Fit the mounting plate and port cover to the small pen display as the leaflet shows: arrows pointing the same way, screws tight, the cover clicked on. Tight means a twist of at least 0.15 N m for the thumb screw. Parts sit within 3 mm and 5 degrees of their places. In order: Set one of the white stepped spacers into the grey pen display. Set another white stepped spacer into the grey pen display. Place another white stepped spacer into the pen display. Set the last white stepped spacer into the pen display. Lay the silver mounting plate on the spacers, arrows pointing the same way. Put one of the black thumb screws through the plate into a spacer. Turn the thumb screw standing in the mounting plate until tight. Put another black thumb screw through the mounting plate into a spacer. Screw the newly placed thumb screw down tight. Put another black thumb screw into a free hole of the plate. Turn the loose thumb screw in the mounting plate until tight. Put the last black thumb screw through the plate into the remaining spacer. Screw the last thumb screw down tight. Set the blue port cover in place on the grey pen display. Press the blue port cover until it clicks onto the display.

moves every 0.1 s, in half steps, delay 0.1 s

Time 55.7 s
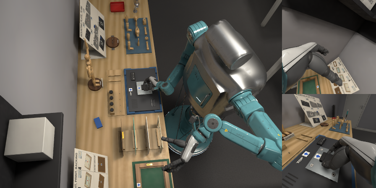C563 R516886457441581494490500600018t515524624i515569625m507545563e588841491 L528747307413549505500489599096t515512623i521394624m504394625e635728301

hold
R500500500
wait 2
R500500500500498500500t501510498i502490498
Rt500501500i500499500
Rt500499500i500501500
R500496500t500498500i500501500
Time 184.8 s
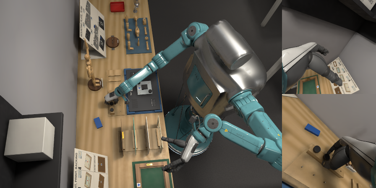C563 R459887424501600500400501492016t515525624i515568625m507544574e539827472 L528747307413549505500489599096t515512623i521394624m504394625e635728301

Rt500503500i500495500
Rt500503500i500495500
Rt500499500i500499500
Rt500504499i501494498m500500499
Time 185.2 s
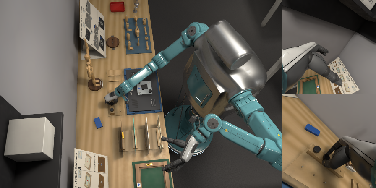C563 R459887424500600500400500492012t515527624i515565626m507544574e539827472 L528747307413549505500489599096t515512623i521394624m504394625e635728301

Rt501509498i502490497m500500497
Rt501513497i502487496
Rm500500497
R500496500i502487496m500500497
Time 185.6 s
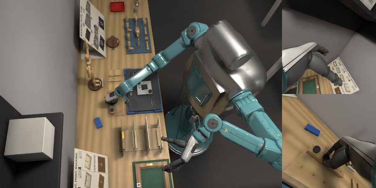C563 R459887424500600500400500492010t515528624i515563625m507544571e539827472 L528747307413549505500489599096t515512623i521394624m504394625e635728301

R500490500t501512497m500500497
R500476500m500500497
R500462500m500500497
R507450504500498500500
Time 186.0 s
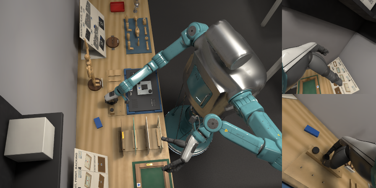C563 R459882424500600500400500492010t515528624i516563625m507544567e539827473 L528747307413549505500489599096t515512623i521394624m504394625e635728301

R523442510500496500500m500500497
R545452521500494500500
R569472534501492498500m500500497
R583490541501490498500
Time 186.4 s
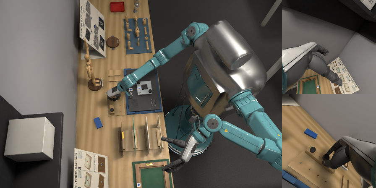C563 R467873428500600500401500488010t515528624i516563625m507544564e544830483 L528747307413549505500489599096t515512623i521394624m504394625e635728301

R589498544500488500500
R591502542500488500500
R591504542501488498500e555506577
R591506542500488497500
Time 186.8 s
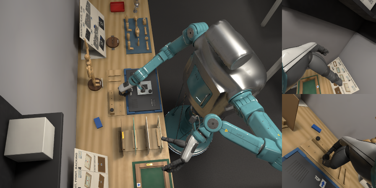C563 R486873437499600500402499480010t515528624i516563625m507544563e556834498 L528747307413549505500489599096t515512623i521394624m504394625e635728301

R589508544500490497500
R583514541501490498500
R572522534500490500500
R551526524
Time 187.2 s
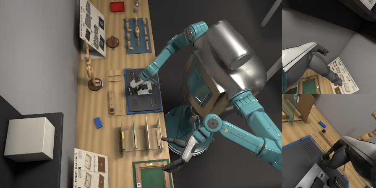C563 R503875445500600500404500472010t515528624i516563625m507544563e568832512 L528747307413549505500489599096t515512623i521394624m504394625e635728301

R525524511
R506518502
hold
R500502500t502513497i501488497m500501500
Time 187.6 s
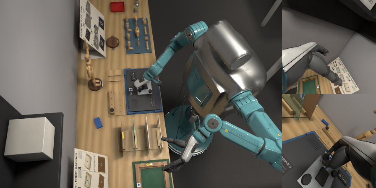C563 R506879446500600500404500472010t515528624i516563625m507544563e572832514 L528747307413549505500489599096t515512623i521394624m504394625e635728301

hold
hold
hold
hold
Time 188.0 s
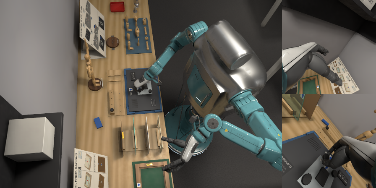C563 R506879447500600500404500472010t516529624i515563626m507545563e572832514 L528747307413549505500489599096t515512623i521394624m504394625e635728301

hold
R500502500
R499504502
R499508502
R499510502
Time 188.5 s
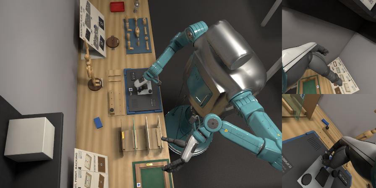C563 R506880447500600500404500472010t516529624i515563626m507545563e572832514 L528747307413549505500489599096t515512623i521394624m504394625e635728301

R500512500
R500512500
R500512500
R500512500
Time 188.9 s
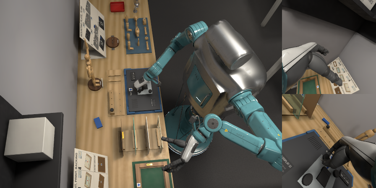C563 R506882447500600500404500472010t516529624i515563626m507545563e572832513 L528747307413549505500489599096t515512623i521394624m504394625e635728301

R499512502
R499512502
R500510500
R500508500
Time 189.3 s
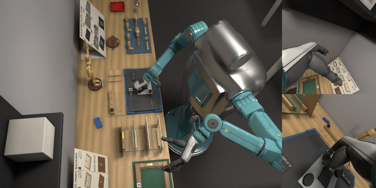C563 R506885447500600500404500472010t516529624i515563626m507545563e573833513 L528747307413549505500489599096t515512623i521394624m504394625e635728301

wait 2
Rt501513496i502487496
Rt500502499i500498499m500500502
Rt500495500i500505500
Rt497496500i503504500m500500503
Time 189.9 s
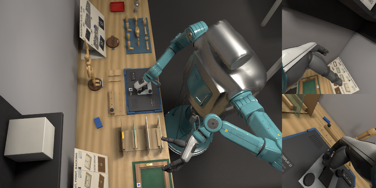C563 R506885447500600500404500472013t516527624i515565626m507545564e573833513 L528747307413549505500489599096t515512623i521394624m504394625e635728301

Rt491499500i509502500m500500503
Rt486504500i513497500
Rt486507500i513494500m500500502
Rt492508500i507492500
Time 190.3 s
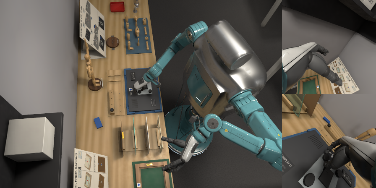C563 R506885446500600500404500472011t506528625i528564626m507545567e573833513 L528747307413549505500489599096t515512623i521394624m504394625e635728301

Rt498511499i499489498
Rt504514497i493486496m500500501
Rt506516497i492487496
Rt508511498i494491497
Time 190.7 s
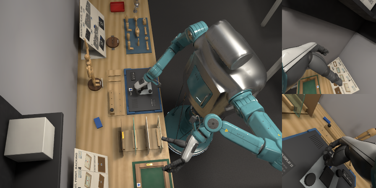C563 R506885446500600500404500472004t506532625i528557625m507545568e573833513 L528747307413549505500489599096t515512623i521394624m504394625e635728301

Rt509511498m500500501
R496502505t509511497i495491496
Rt509512496i494491496
Rt509513495
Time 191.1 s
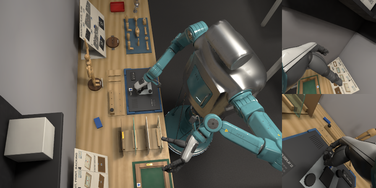C563 R506885446500600500404500472007t510530626i524559626m507545569e573833513 L528747307413549505500489599096t515512623i521394624m504394625e635728301

Rt509514495i495489495
R498502506501500498500i496488495
Rt506516495i496488496
R499500504
